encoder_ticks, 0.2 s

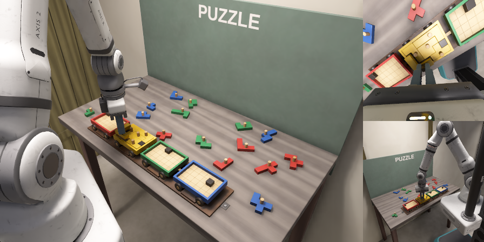R joints -48 28 132 0 20 64, 315 285 76, 0 0 -100, -28 -96 0, 8. Torso joints 434. Base. Camera 115 -399 589, 43 69 -58, 84 -55 -3
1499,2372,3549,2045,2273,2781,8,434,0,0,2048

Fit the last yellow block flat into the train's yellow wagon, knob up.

1499,2382,3549,2045,2262,2782,0,434,0,0,2048
